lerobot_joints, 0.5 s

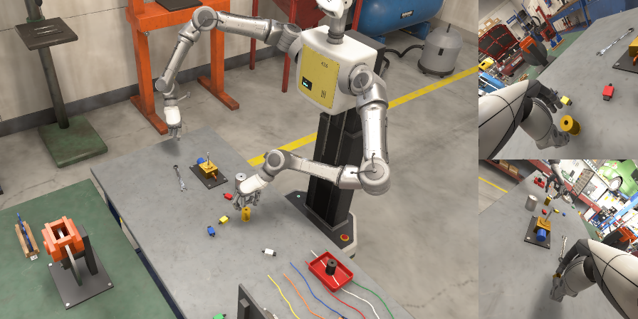R joints 100 52 -146 79 -155 -33 -111, 632 -326 79, 0 0 -100, 40 91 0, 0, tips 18 40 122, 19 63 124, 7 49 68, -12 47 60. L joints 42 56 -63 118 29 -63 61, 616 200 82, 0 1 -100, -97 26 0, 48, tips 13 -19 134, 26 -83 135, 7 -83 136, -11 -43 71. Torso joints 783. Base. Camera 1363 1169 1299, -46 -63 -63, -82 57 3
{"right_j1.pos": 100.2, "right_j2.pos": 51.8, "right_j3.pos": -146.1, "right_j4.pos": 78.6, "right_j5.pos": -155.3, "right_j6.pos": -33.3, "right_j7.pos": -110.7, "right_grip.pos": 0, "right_thumb_x.pos": 18.0, "right_thumb_y.pos": 40.0, "right_thumb_z.pos": 121.7, "right_index_x.pos": 18.8, "right_index_y.pos": 62.6, "right_index_z.pos": 123.7, "right_middle_x.pos": 7.1, "right_middle_y.pos": 48.8, "right_middle_z.pos": 67.6, "right_ring_x.pos": -11.6, "right_ring_y.pos": 47.0, "right_ring_z.pos": 60.2, "left_j1.pos": 41.7, "left_j2.pos": 56.2, "left_j3.pos": -63.0, "left_j4.pos": 117.5, "left_j5.pos": 29.3, "left_j6.pos": -62.9, "left_j7.pos": 61.2, "left_grip.pos": 46, "left_thumb_x.pos": 13.3, "left_thumb_y.pos": -18.7, "left_thumb_z.pos": 134.3, "left_index_x.pos": 25.7, "left_index_y.pos": -83.1, "left_index_z.pos": 135.3, "left_middle_x.pos": 6.6, "left_middle_y.pos": -82.8, "left_middle_z.pos": 135.5, "left_ring_x.pos": -10.5, "left_ring_y.pos": -43.4, "left_ring_z.pos": 70.9, "t1.pos": 783.3, "forward.pos": 0.0, "left.pos": 0.0, "turn_left.pos": 0.0}

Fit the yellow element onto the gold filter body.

{"right_j1.pos": 100.2, "right_j2.pos": 51.8, "right_j3.pos": -146.1, "right_j4.pos": 78.6, "right_j5.pos": -155.3, "right_j6.pos": -33.3, "right_j7.pos": -110.7, "right_grip.pos": 0, "right_thumb_x.pos": 21.0, "right_thumb_y.pos": 69.0, "right_thumb_z.pos": 104.7, "right_index_x.pos": 24.8, "right_index_y.pos": 36.3, "right_index_z.pos": 107.4, "right_middle_x.pos": 7.1, "right_middle_y.pos": 48.0, "right_middle_z.pos": 68.2, "right_ring_x.pos": -11.6, "right_ring_y.pos": 47.1, "right_ring_z.pos": 60.2, "left_j1.pos": 38.3, "left_j2.pos": 53.1, "left_j3.pos": -64.1, "left_j4.pos": 112.5, "left_j5.pos": 24.8, "left_j6.pos": -59.2, "left_j7.pos": 60.7, "left_grip.pos": 46, "left_thumb_x.pos": 13.4, "left_thumb_y.pos": -18.4, "left_thumb_z.pos": 134.3, "left_index_x.pos": 25.7, "left_index_y.pos": -83.2, "left_index_z.pos": 135.3, "left_middle_x.pos": 6.6, "left_middle_y.pos": -82.4, "left_middle_z.pos": 135.5, "left_ring_x.pos": -10.5, "left_ring_y.pos": -43.3, "left_ring_z.pos": 70.3, "t1.pos": 783.4, "forward.pos": 0.0, "left.pos": 0.0, "turn_left.pos": 0.0}
